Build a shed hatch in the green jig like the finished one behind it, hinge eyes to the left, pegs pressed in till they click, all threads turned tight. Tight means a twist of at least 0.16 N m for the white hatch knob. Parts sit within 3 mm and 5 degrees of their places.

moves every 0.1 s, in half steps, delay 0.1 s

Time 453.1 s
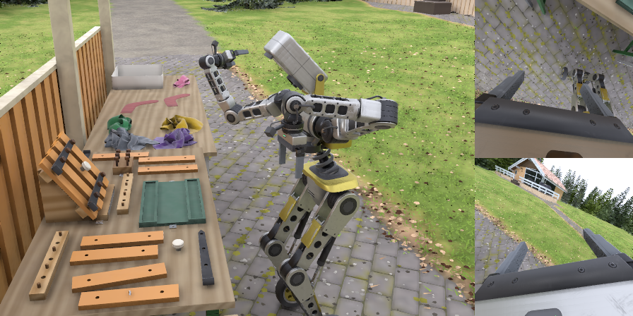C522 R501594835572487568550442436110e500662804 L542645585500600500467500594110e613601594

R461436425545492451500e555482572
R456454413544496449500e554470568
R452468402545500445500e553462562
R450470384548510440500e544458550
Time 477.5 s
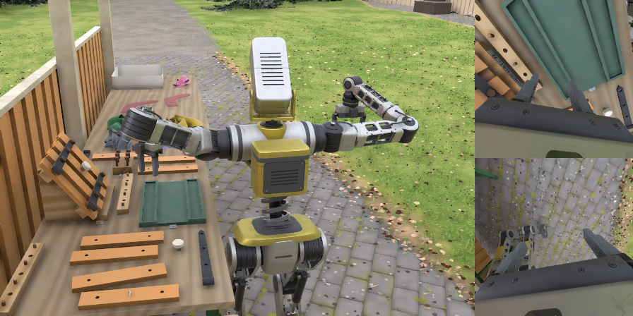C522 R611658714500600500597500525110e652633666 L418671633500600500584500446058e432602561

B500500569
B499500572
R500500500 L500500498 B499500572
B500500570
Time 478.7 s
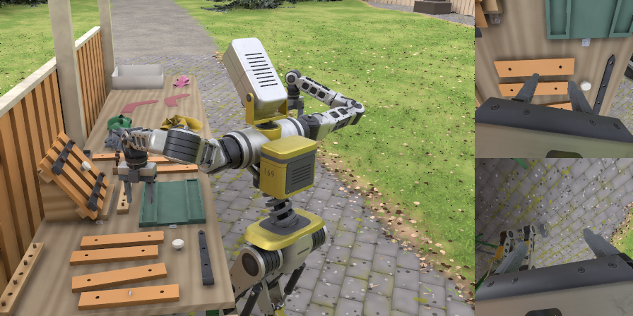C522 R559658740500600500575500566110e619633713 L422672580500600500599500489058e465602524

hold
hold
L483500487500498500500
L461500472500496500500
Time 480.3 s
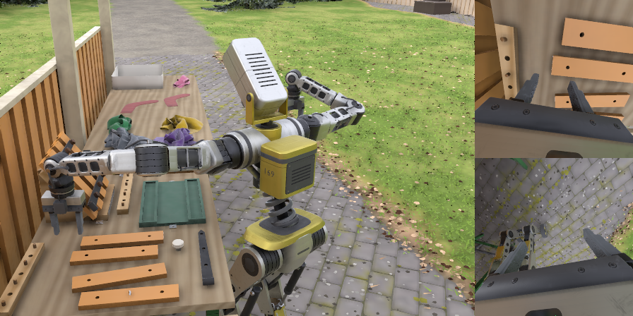C522 R559658739500600500575500566110e619633713 L374681545501600501600499505058e442615528

L428534450498492500500
L438536459498494500500
L452532468
L469526478500498502500
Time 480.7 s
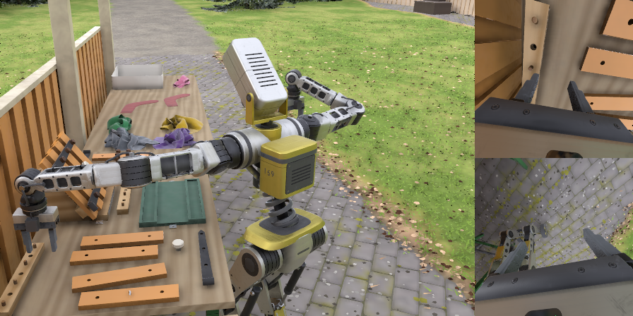C522 R559658740500600500575500566110e619633713 L357690533501600500599499510058e427629538

L483516489
hold
hold
hold
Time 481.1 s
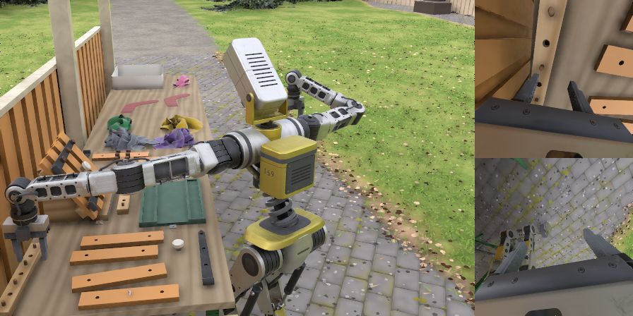C522 R559658740500600500575500566110e619633713 L353693531500600500599500511058e425632540

L491500516
L479502533
L468504550
L465504555
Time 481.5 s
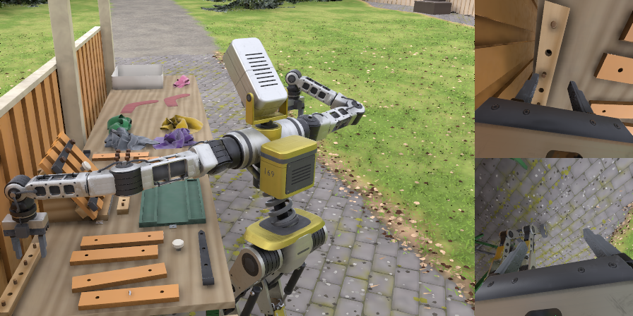C522 R559658739500600500575500566110e619633713 L349693538500600500599500511058e421636544

L470502548
L479504533
L489518517
L497530505
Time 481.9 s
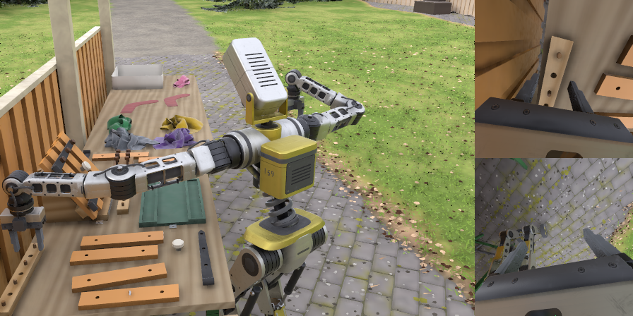C522 R559658740500600500575500566110e619633713 L345695546500600500599500511058e416641552

L498534500
L500530500
L500520500
L500508500
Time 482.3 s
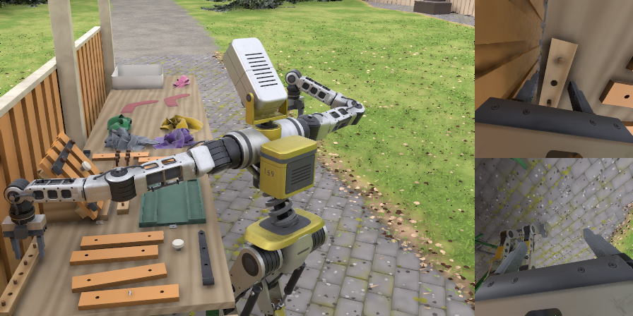C522 R559658739500600500575500566110e619633713 L345702546500600500599500511058e416643553

L500502500
hold
L500500500498500500460
L500500500498500500460
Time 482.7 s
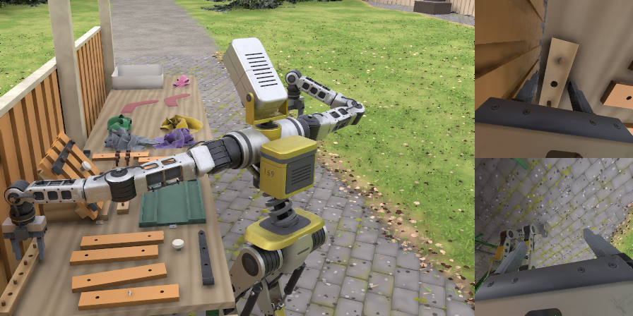C522 R559658739500600500575500566110e619633713 L345702546500600500599500511051e416643552

L500500500500500500460
L500500498500500500490
L502496500500500500490
L511482495500500500490
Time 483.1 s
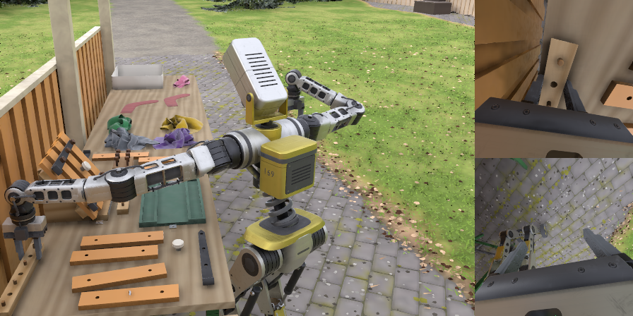C522 R559658740500600500575500566110e619633713 L345702546500600500599500511040e417643552

L525466490
L548466485
L571478480e562408427
L590484482500500498500e570402437
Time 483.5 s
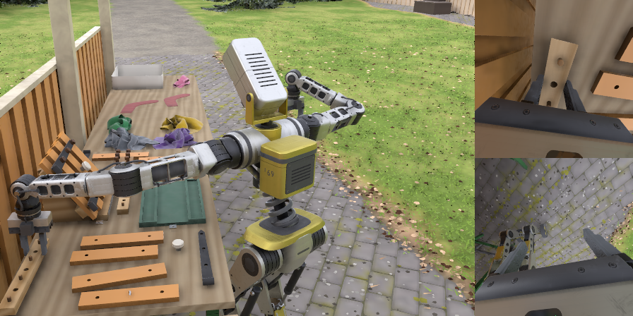C522 R559658739500600500575500566110e619633713 L354696543499600499599501511040e426629539

L603484485e576414446
L609486494499498496500
L610490508499498496500
L606494526499500496500
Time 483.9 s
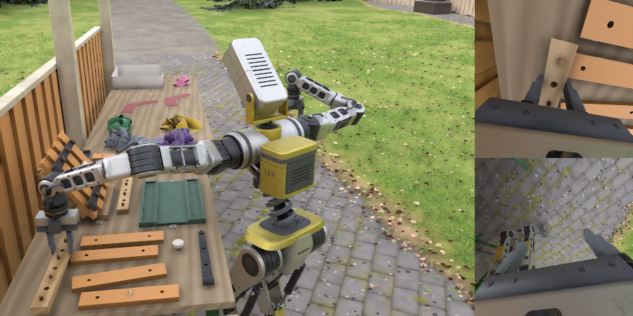C522 R559658739500600500575500566110e619634713 L378693541501600499599499512040e443612529

L600494543
L589492560499500496500
L578492575
L566494586500500498500
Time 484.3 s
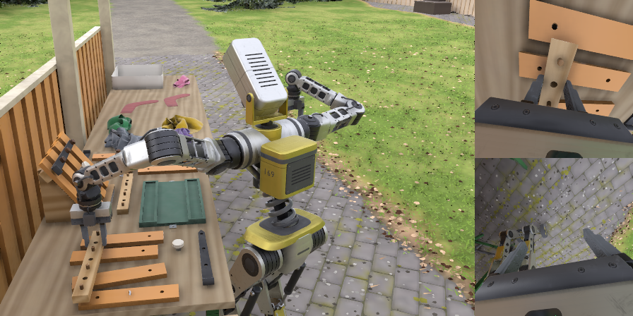C522 R559658739500600500575500566110e619634713 L398692554503600498599497512040e454603527

L557494592500500498500
L550492597
L545494601500500498500
L543494601
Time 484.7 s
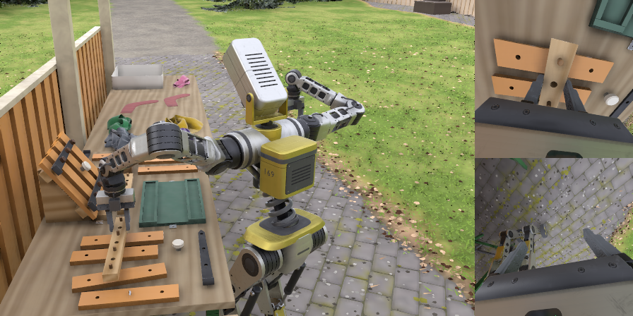C522 R559658739500600500575500566110e619634713 L409690572504600498599496513040e453601529

L540494600500500498500
L539494600500500498500
L537494602500500498500
L535494595500500498500
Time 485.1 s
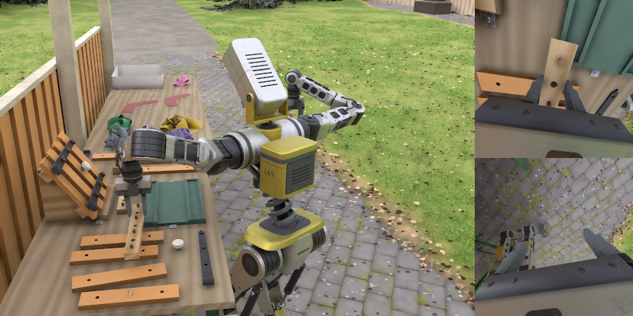C522 R559658739500600500575500566110e619634713 L419689597505600497599495513040e437609535

L534496581
L532496573500500498500
L531496567
L530500563502498498500e452652568
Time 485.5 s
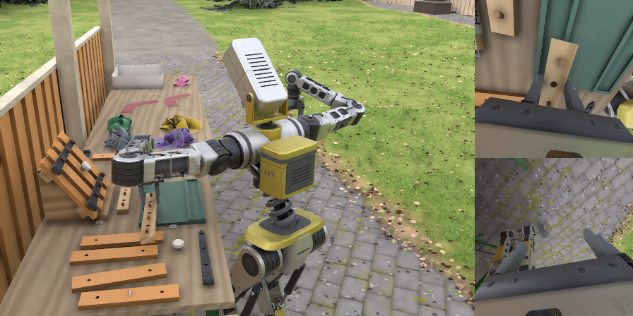C522 R559658739500600500575500566110e619634713 L426688612507600496599494513040e425626541

L534500562e463616582
L542498569e465586600
L554500578498500498500e464558616
L568500583e466530624
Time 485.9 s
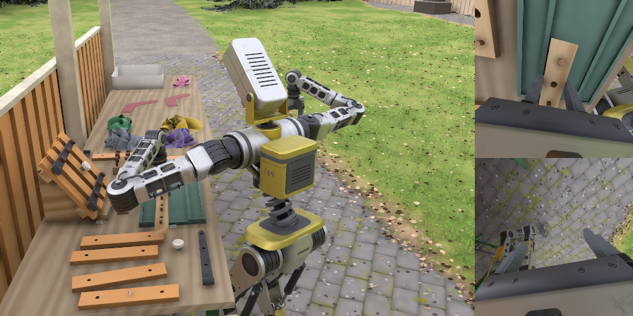C522 R559658739500600500575500566110e619633713 L436688629508600497599493514040e414656565

L577500579500500498500e473508619
L579502569e483494606
L578506555499500496500e490484594
L564516537e494480567
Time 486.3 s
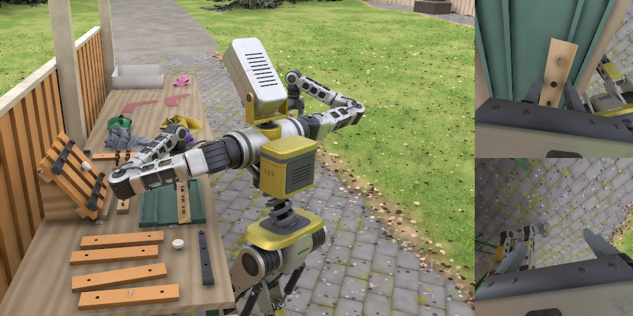C522 R559658740500600500575500566110e619633713 L453689644508600496599493514040e409656590

L542526522e498484539
L523522511e497492515
L509510504
hold
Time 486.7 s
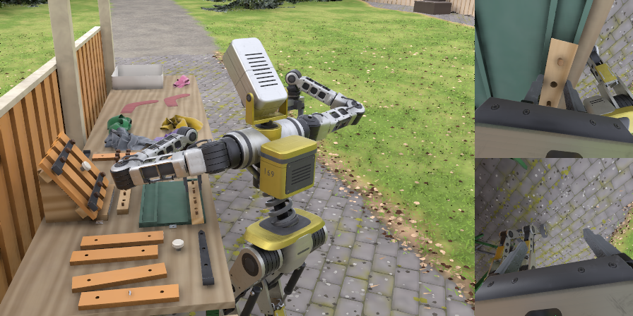C522 R559658739500600500575500566110e619633713 L459693648509600496599492514040e409654595

hold
hold
L500508500
L500516500498502498500
L498512500498498498500
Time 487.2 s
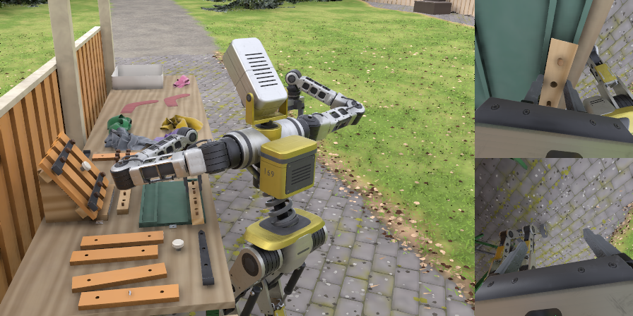C522 R559658740500600500575500566110e619633713 L459694648509600496599491514040e409654595

L498504500498492502500
L498502500498494509500
L500504502497500513500e500486527
L499506504497500513500
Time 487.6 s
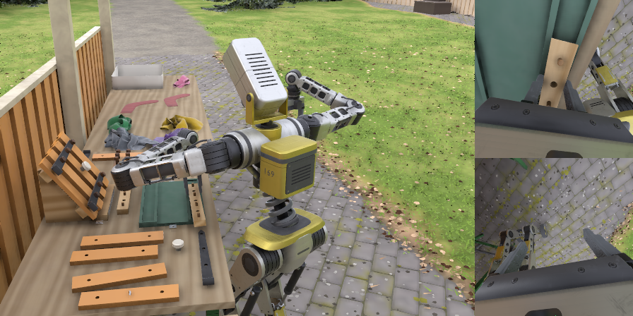C522 R559658739500600500575500566110e619633713 L459696648506600495599495516040e410654598

L497508507500502508500e497488513
L498510502503504503500e498494500
L500510500504502501500e498500492
L502508498504502501500
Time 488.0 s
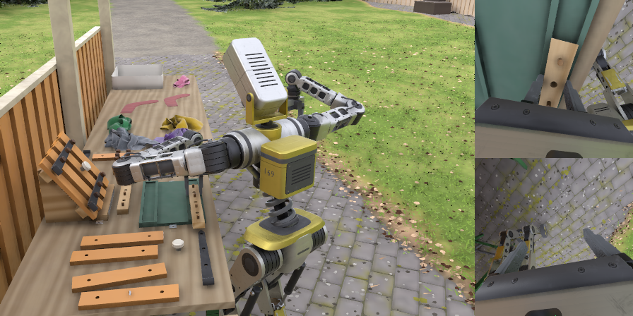C522 R559658740500600500575500566110e619633713 L459698649500600496599500514040e409653599

L502508498504502501500
L502510498
L502510498502500500500
hold
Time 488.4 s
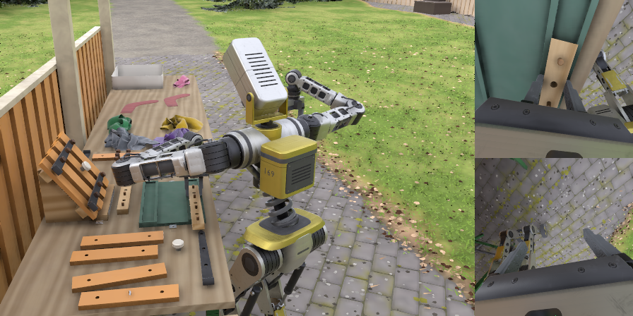C522 R559658739500600500575500566110e619633713 L459698649500600499599500514040e409653598

hold
L500496498
L500482498498500498500
L502472498495502489500
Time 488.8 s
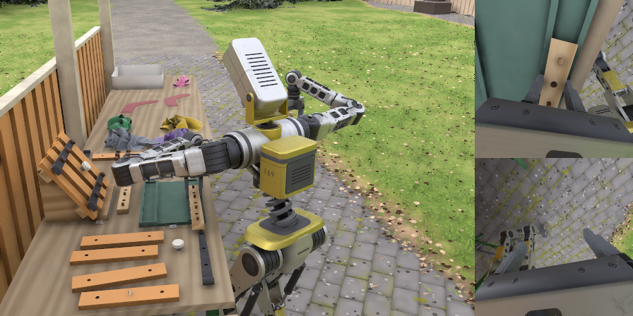C522 R559658739500600500575500566110e619633713 L459697648500600498599500514040e409652598

L503472495494502481500
L501484496495502487500
L500494498
hold
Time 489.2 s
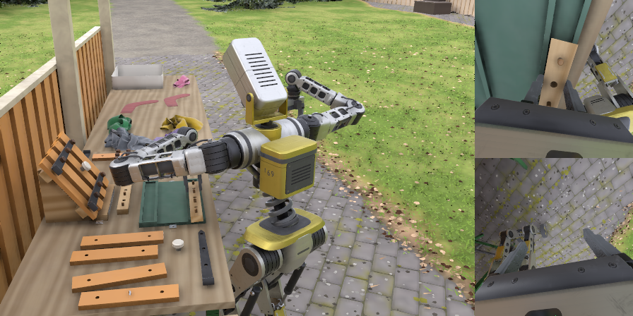C522 R559658740500600500575500566110e619633713 L459693648509599495599492513040e408651596

hold
L500500500502498500500
L500500500504498501500
L500508498
L500516500
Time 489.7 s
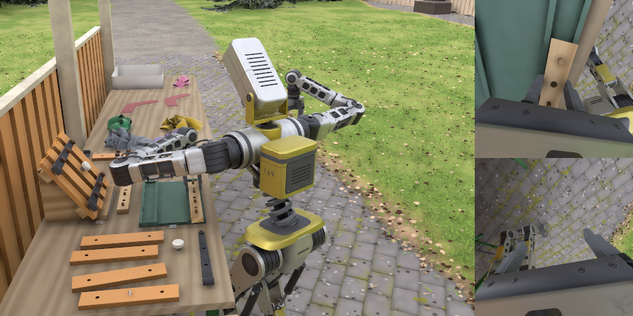C522 R559658739500600500575500566110e619633713 L459693648509600498599492513040e408651594

L498512500500496500500
L498504500500492500500
L498502502497496507500
L501504504497500513500
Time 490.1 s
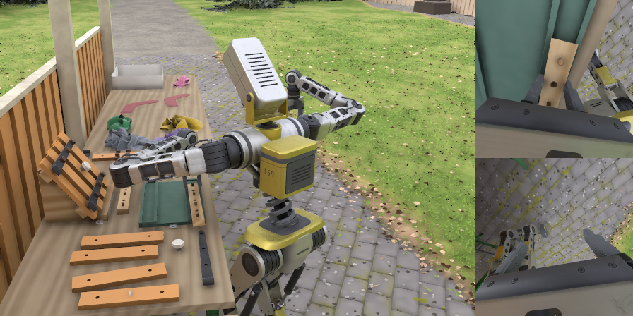C522 R559658739500600500575500566110e619633713 L459696648509600498598492516040e409652593

L501508504499502513500
L499510504499502506500
L500510502500504502500
L502512500504504501500
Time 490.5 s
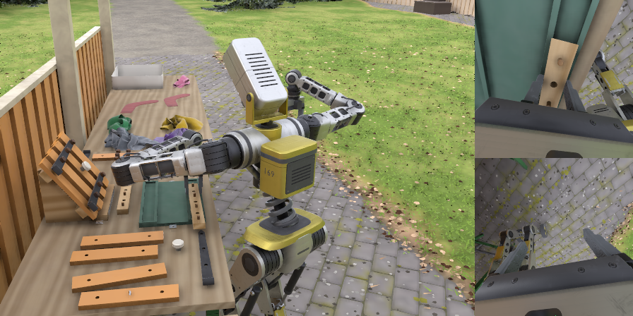C522 R559658739500600500575500566110e619633713 L459697649500600498599500516040e409652598

L502514498506504501500
L502518498
L501518496
L501518496500502498500
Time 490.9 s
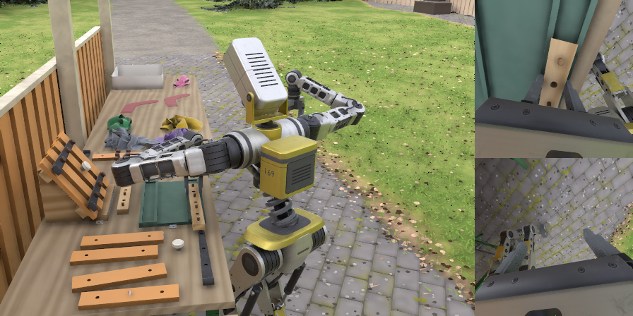C522 R559658739500600500575500566110e619633713 L459697649499600502599501515040e409652597

L501518496500502498500
hold
L501516496
L502502498
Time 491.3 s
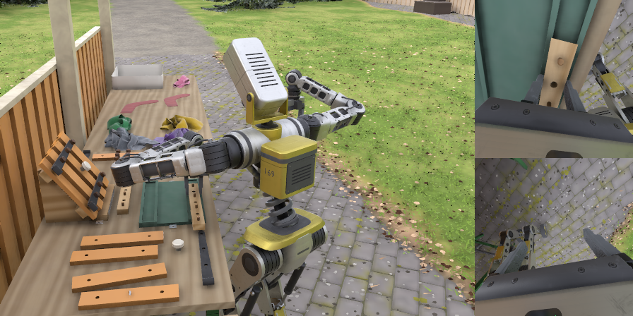C522 R559658739500600500575500566110e619633713 L459697649499600503599501515040e409652596

L500488498
L501476496495502489500
L503474493492502481500
L501486496495502485500
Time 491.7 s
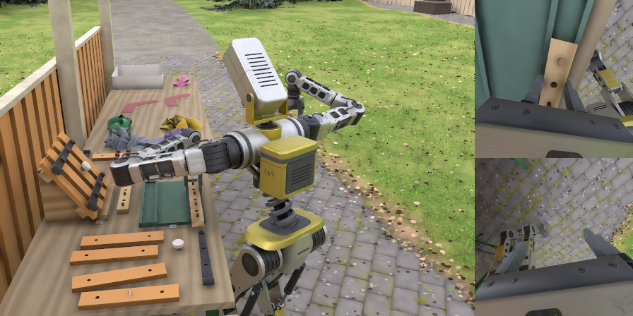C522 R559658739500600500575500566110e619633713 L459693648507600499599494513040e408651595

hold
hold
hold
L502510500
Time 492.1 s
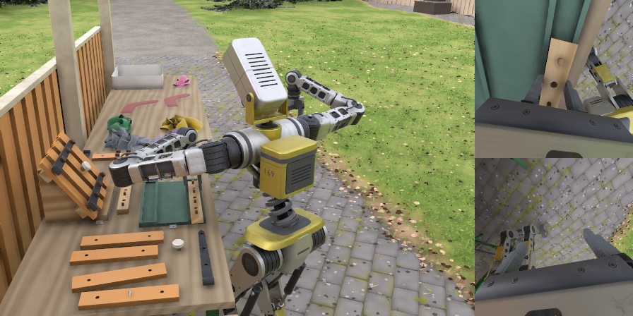C522 R559658740500600500575500566110e619633713 L459693648509600499599491513040e408651594

L502520498500502498500
L500516498500498498500
L498506500498492500500
L498502502497494507500
